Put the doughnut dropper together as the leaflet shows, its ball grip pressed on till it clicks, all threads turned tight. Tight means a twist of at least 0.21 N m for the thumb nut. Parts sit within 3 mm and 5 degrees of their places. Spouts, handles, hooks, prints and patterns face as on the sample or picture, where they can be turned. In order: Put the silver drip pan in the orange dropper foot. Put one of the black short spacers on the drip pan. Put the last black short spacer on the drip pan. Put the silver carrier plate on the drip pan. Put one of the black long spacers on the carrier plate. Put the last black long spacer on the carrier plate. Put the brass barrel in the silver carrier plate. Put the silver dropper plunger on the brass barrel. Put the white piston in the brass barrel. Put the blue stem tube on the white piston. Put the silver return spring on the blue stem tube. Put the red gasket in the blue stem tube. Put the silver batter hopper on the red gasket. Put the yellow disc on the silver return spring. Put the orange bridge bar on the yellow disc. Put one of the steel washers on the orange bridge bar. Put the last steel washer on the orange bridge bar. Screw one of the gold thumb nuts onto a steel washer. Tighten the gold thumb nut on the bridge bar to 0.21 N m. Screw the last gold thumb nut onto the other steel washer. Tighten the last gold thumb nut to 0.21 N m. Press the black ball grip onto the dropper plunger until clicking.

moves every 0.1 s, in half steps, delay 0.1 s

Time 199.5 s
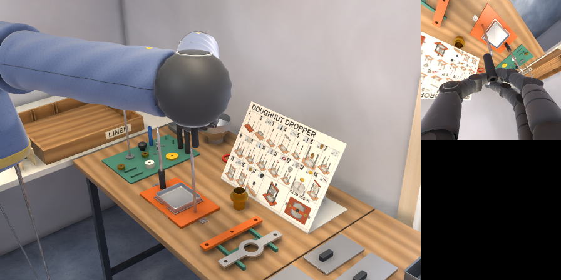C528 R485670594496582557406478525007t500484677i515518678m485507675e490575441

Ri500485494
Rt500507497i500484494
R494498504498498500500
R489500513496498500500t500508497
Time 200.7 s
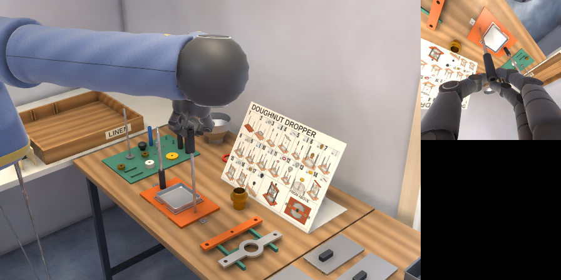C528 R482678599495586550406479526007t500483677i515518678m485508675e497573454

R496570504t500508497i500486495m500501500
R496588502i500487495
R496598498e509536516
R496600498i500486495e513532523
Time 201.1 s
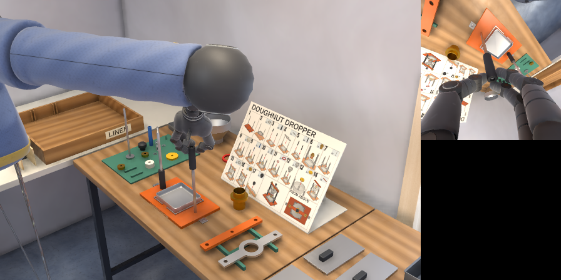C528 R482695600494586550406479526007t500483677i515518678m485508675e500578458

R498602500e513536525
R496602502e513542527
R496596502e512542529
R496588502e512536531
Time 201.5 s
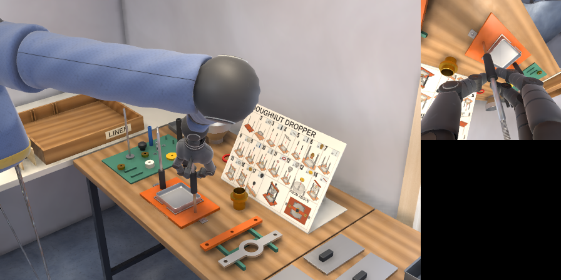C528 R482718600494586550406479526008t500483677i515518678m485509675e503586464

R496572502t500509497i500485494m500499500e507538518
R496552502e500540502
R496534500502500500500e496534496
R496522500e496524498
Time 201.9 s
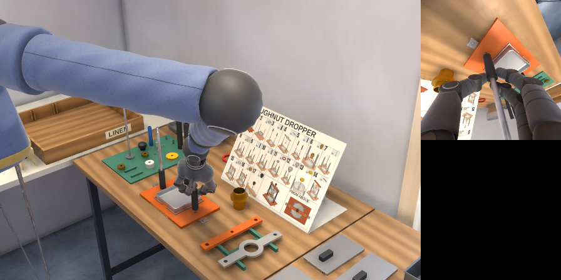C528 R482732599495586550406479526007t500483677i515518678m485508675e505594469

R498514502e500510500
Rt500508497i500487495e500504500
R496498502
hold
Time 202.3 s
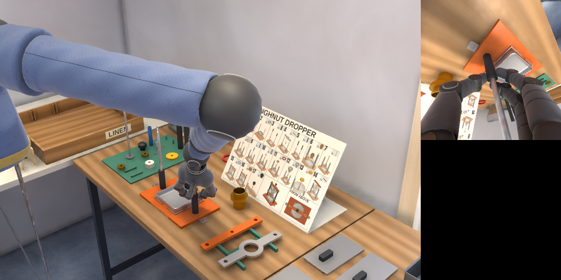C528 R482735599495586551406479526007t500483677i515518678m485508675e504597470

Rt500507497m500501500
Rt500504499i500494498
Rt500499500i500501500m500501500
Rt500498500i500502500m500501500
Rt500497500i500503500m500503500
Rt500497500i500504500m500504500
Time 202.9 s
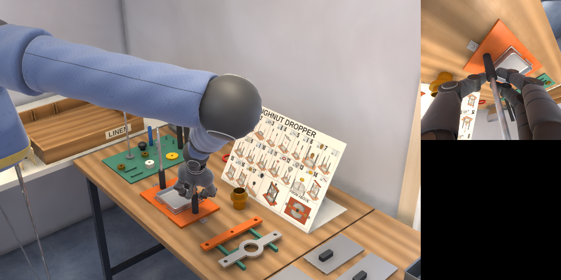C528 R482735600495586551406479526011t500481677i515520678m485509675e504597470

Rt500491500i500508500m500511502
Rt500488500i500511500m500517503
Ri500508500m500516503
Rm500511502
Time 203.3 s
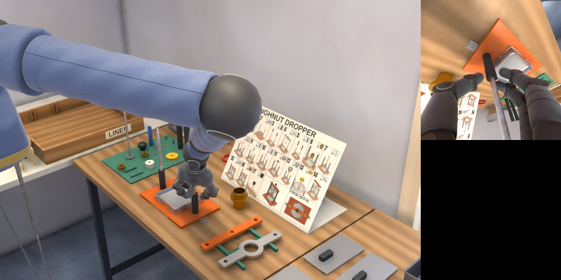C528 R482735600495586551406479526031t500471677i515528678m485522677e504597470

Rm500506501
Rm500503500
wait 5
R498496498
hold
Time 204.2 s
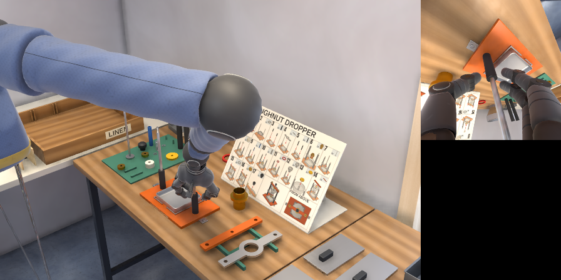C528 R482735600495586551406479526040t500468677i515531678m485530678e504597470

hold
hold
R498490496t500492499i500508499m500509500
R499480490t500483499i500517499m500517500
R499466478t500479500i500521500m500521500
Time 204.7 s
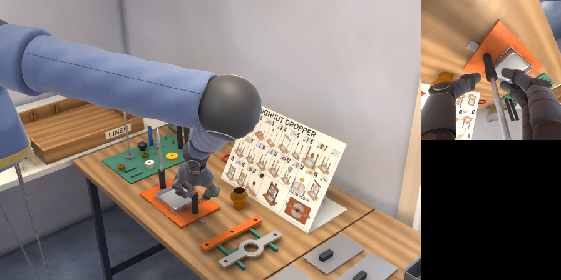C528 R482734599495586551406479526043t500467677i515532678m485531678e504596469

R500456466498502500500t500485500
R507462450492504500500
R517478435486506499500e475490447
R536496430480510499500e480498463
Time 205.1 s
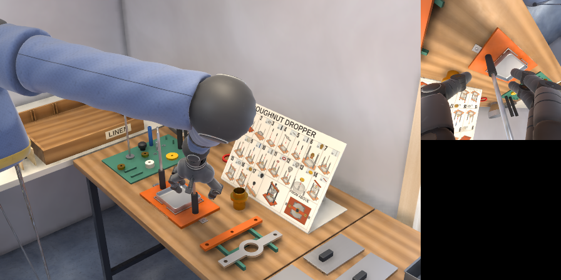C528 R483727592495587549406479528082t500447677i515552678m485551678e500593459

R556510427474512501500e491494482
R571518430472512501500e500492498
R575520432472512499500e505492512
R575520436470514500500e513488521
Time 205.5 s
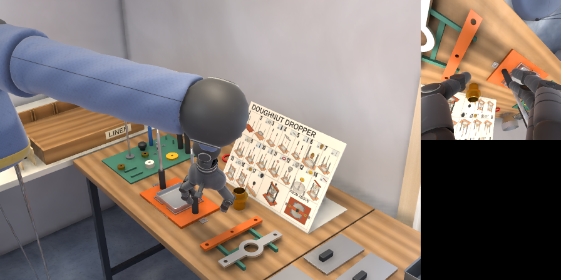C528 R494729576498594535409484538084t500446677i515552678m485552678e498591454

R575522438470514500500e518490529
R577522436472514499500e516498535
R573520440472512499500
R563518449476510499500
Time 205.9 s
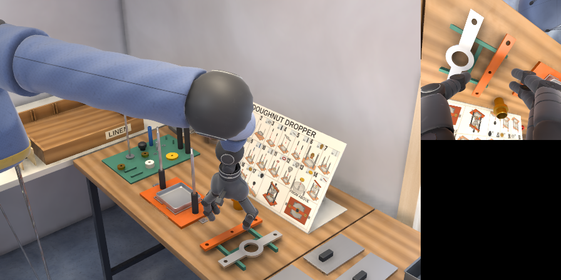C528 R510734561500599516413492549084t500446677i515553678m485552678e500590458

R552516457480510499500
R535508470484506499500
R519504483490504499500
R508500494
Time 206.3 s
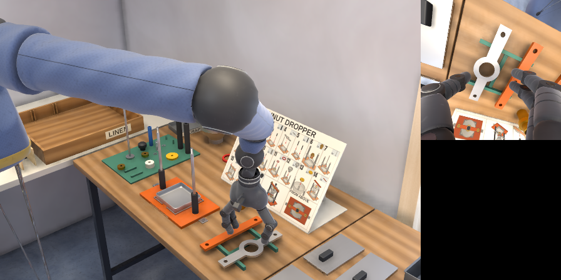C528 R522738551499600502417498555084t500446677i515553678m485552678e502590463

R502498498
hold
hold
hold
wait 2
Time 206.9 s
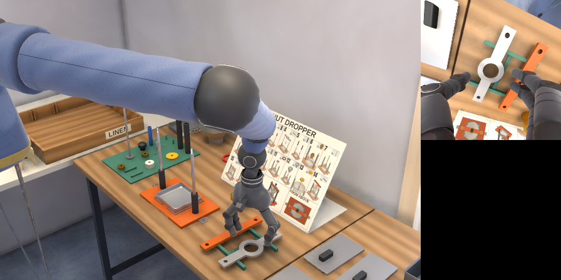C528 R523738550500600500417500556084t500446677i515553678m485552678e503590464

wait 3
R496498500500504500500
R496498500500508500500
R498500500500514500500
R498502500500522500500
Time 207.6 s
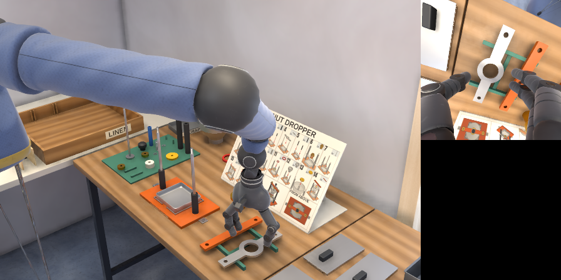C528 R523738550500600500420500559084t500446677i515553678m485552678e503590464

R498504498500528500500e502502506
R496506498500534500500
R496506500500536500500
R496508498498536500500
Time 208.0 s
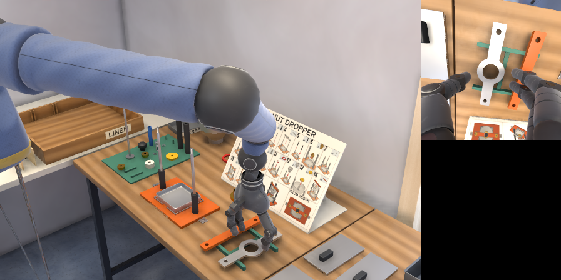C528 R523740550500600500435500576084t500446677i515553678m485552678e503591465

R498508498500536500500
R498512498500536500500
R498514498500534500500
R498514500500530498500
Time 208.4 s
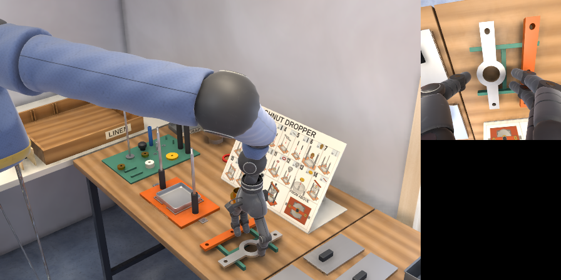C528 R523743550500600500457500590084t500446677i515553678m485552678e503593465

R496518500500524498500
R496520500500516500500e505508514
R496522500500508500500
R498518500
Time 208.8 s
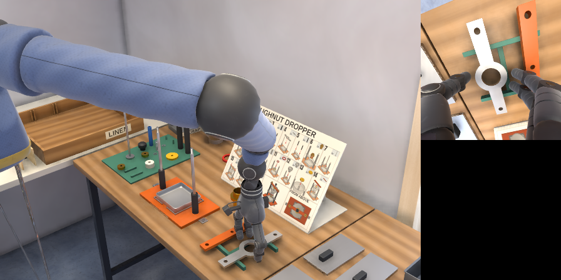C528 R523748550500600500472500596084t500446677i515553678m485552678e503595467

R498510498
hold
hold
hold
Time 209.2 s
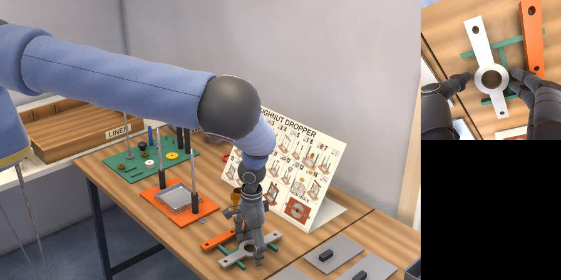C528 R523750549500600500472500596084t500446677i515553678m485552678e504596468

Rt500504500i500496500m500496500
Rt500505500i500495500m500495500
R500496502t500505500m500495500
Rt500505500i500495500m500501500
Rt500505500i500495500m500501500
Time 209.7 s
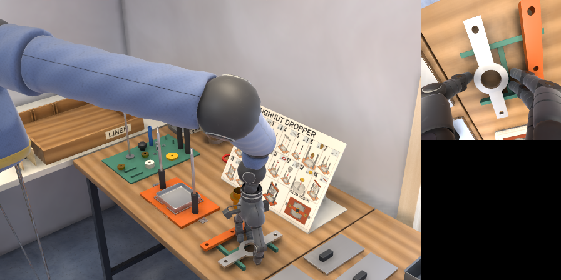C528 R523750550500600500472500596077t500450677i515549678m485550678e504596468

Rt500505500i500495500
Rt500505500i500495500
Rt500499500i500495500
Rt500503500i500498500m500498500
Rt500508499i500494499m500494500
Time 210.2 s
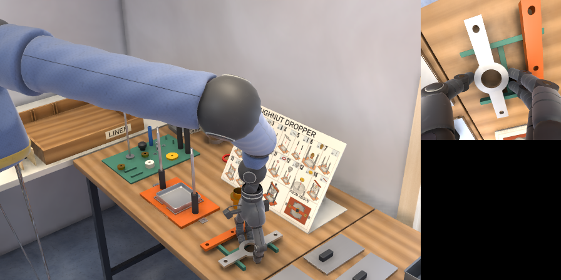C528 R523750550500600500472500596071t500454677i515543678m485551678e504596468

Rt500515497i500491498m500489499
Rt500515497i500489498m500489499
Rt500515497i500485497m500490499
Ri500482497
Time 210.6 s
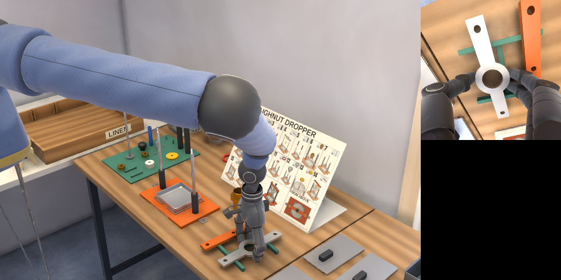C528 R523750550500600500472500596064t500458676i515545678m485545678e504596468

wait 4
R498494500
R498486500
R496472500
R494448504500496500500
R491426512500490500500
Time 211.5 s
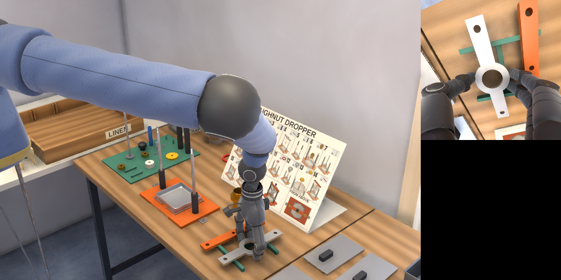C528 R523748550500600500472500596064t500458676i515544678m485544678e503595467

R481414529500480500500e502468500
R472410545498470500500
R467414558498464500500
R463420560498462500500
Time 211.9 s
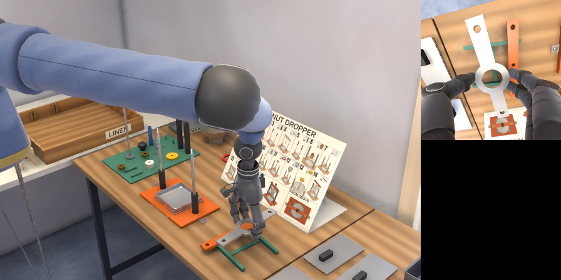C528 R520731555501600500459500591064t500458676i515544678m485544678e503589465

R463424560500460500500
R465424556500460502500
R465426556498462502500
R465426558498462500500
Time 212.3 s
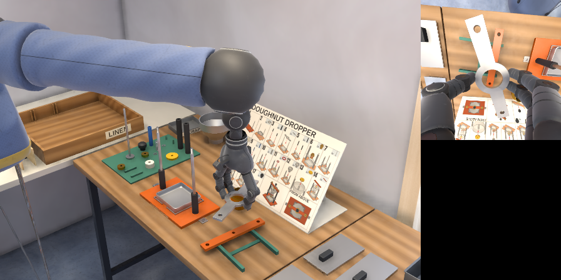C528 R513715568500600500435500576064t500458676i515544678m485544678e506584471

R463428560498460500500e515462551
R465426560500462500500e514458547
R463426558500462502500e510466548
R463428558500462502500e510466548
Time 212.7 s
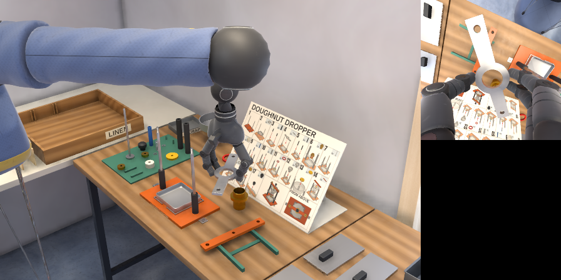C528 R506700581501600500416501554064t500458676i515544678m485544678e509576481

R459438556498460500500e511470552
R459436558500462500500e509466554
R451452559500462500500e505450566
R447466561500462500500e504448576
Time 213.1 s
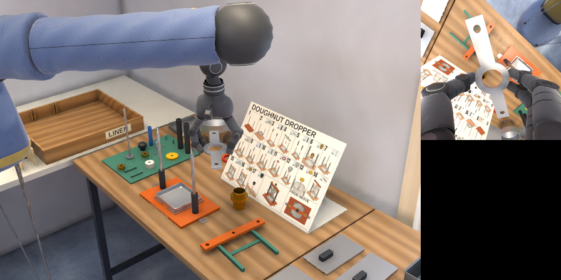C528 R499687593500600500404500528064t500458676i515544678m485544678e511568493

R441480563498462500500e506468578
R435490565500462502500e506488576
R433500565500460502500e504496580
R435502563500462500500e502498582
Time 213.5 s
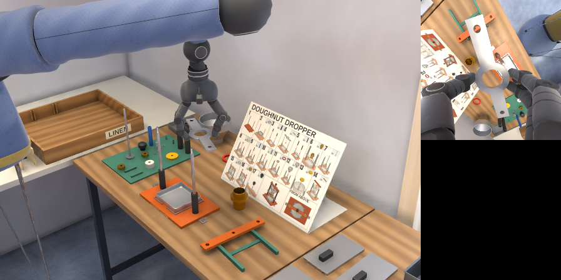C528 R487682607500600499400500499064t500458676i515544678m485544678e512560511

R441502557500468500500e500500574
R448502549502472500500e497500560
R462502534502480502500
R475498519500488502500
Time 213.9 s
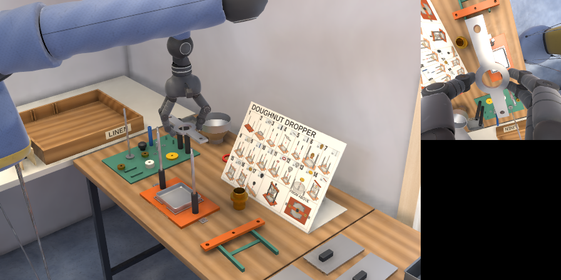C528 R475684619501600499403500474064t500458676i515544678m485544678e512559528

R488498507
hold
R498496500502500500500
hold
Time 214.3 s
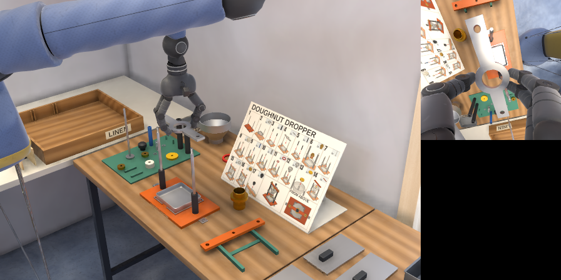C528 R472684622500600499405500469064t500458676i515544678m485544678e512559532

R496496500
hold
hold
hold
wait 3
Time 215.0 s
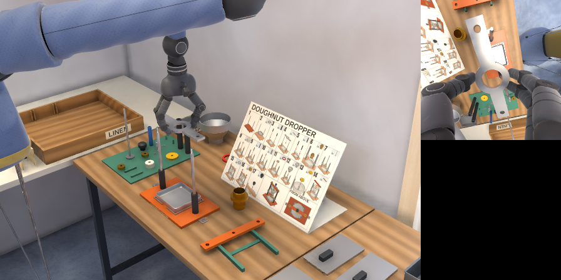C528 R472684622500600500405500469064t500458676i515544678m485544678e512559531

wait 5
R490502497
R482508491498498500500
R471516485
R469520484
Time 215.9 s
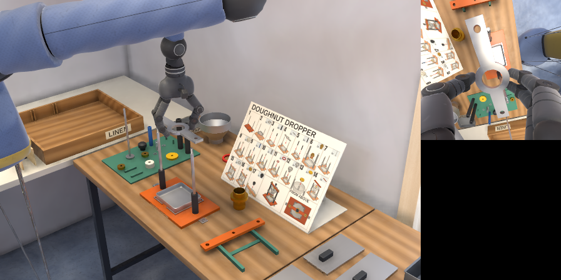C528 R470686621500600499405499468064t500458676i515544678m485544678e512560532

R477522487500498500500
R488524495
R496528498
R498532500e500520508
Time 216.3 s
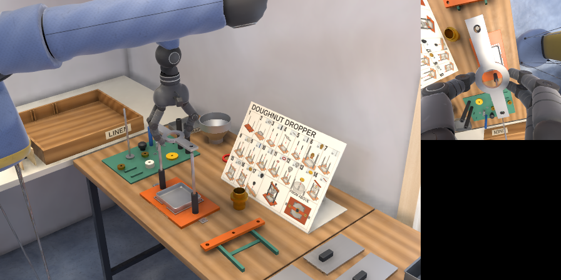C528 R467691619500600499406499467064t500458676i515544678m485544678e512564532

R496546502
R496564502
R496586500
R496600502e503566514
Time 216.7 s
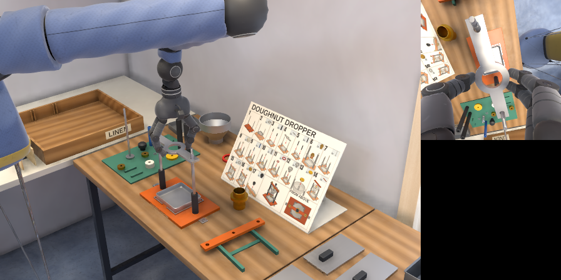C528 R467704618499600499406499467063t500458676i515544678m485544678e513570535

R496600502e501566516
R496592502e501562510
R496572500e500548504
R496552500
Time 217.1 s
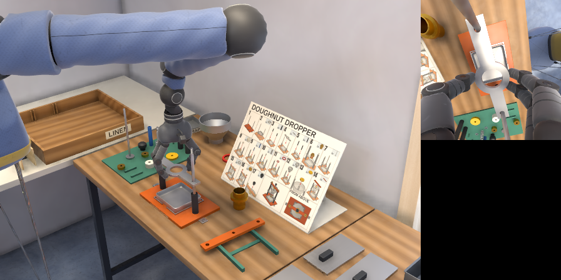C528 R467725618499600498406499467063t500458676i515544678m485544678e513583539

R496532502
R496520502
R496510500
hold
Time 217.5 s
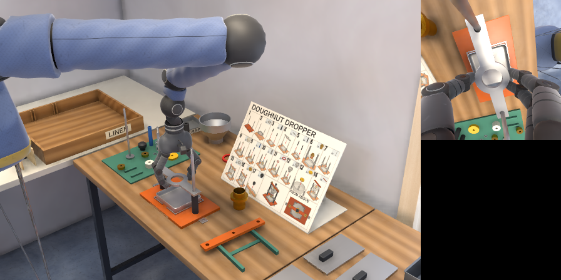C528 R467732618500600499406499467063t500458676i515544678m485544678e513589541

hold
R496498502t500507499i500492499m500497500
Rt500501500i500499500m500499500
Rt500499500i500501500m500502500
Rt500498500i500503500m500503500
Rt500497500i500504500m500504500
Rt500491500i500508500m500508500
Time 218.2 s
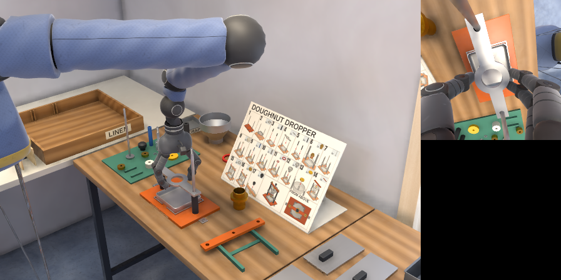C528 R467732619500600499406499467067t500456676i515546678m485545678e513590541

Rt500489500i500508500
Rt500492500i500505500m500506500
hold
hold
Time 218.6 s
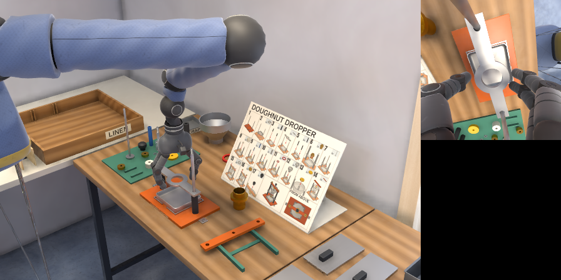C528 R467732619500600499406499467084t500446676i515553678m485552678e513590541

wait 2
R498494500
R498488500
R498480500
R498472500
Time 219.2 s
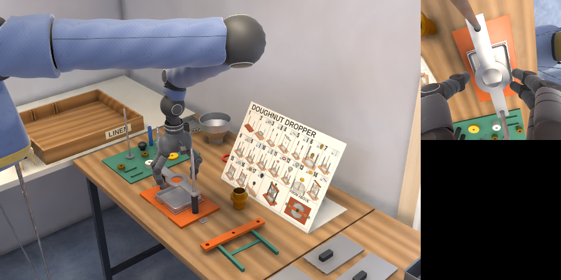C528 R467731619500600499406499467086t500445676i515554678m485553678e513589540

R496472500
R496478500
R496488500
R498494500
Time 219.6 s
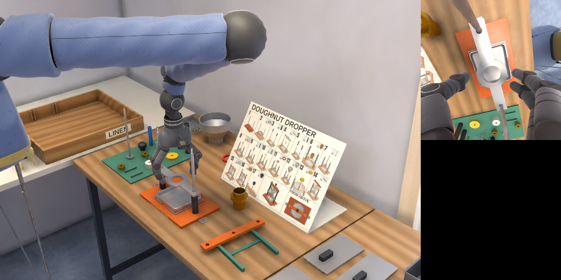C528 R467726619500600499405499467086t500445676i515554678m485553678e513586539

R498496500
hold
hold
R502494508t500509500i500492500m500491500
R509490518t500512500i500488500m500488500
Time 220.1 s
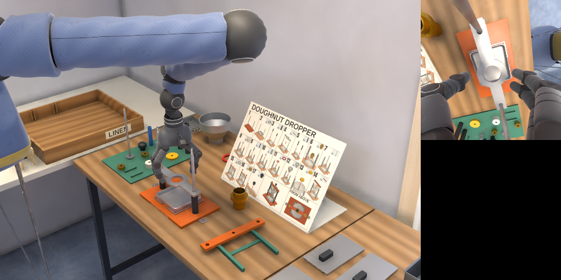C528 R467726619500600499406499467086t500445676i515553678m485553678e513586539

R520486531500502500500t500512500i500488500m500488500e499492512
R528482547500504500500t500512500i500488500m500488500e497486522
R537478566500504500500t500512500i500488500m500488500e496486536
R538476582500506500500t500503500i500497500m500498500e492490548
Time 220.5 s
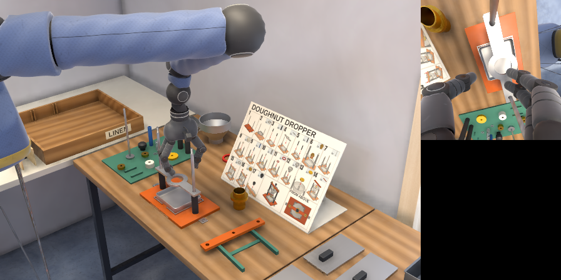C528 R473723627499600499405499469057t500460677i515540678m485539678e513584543

R527478593500506500500t500514497i500488498m500489498e489496561
R511478598500506500500t500501500i500498500m500499500e484496573
R495478600500508500500t500514497i500489498m500489498e480500579
R485478603502508500500t500498501i500500501m500499501e476502581
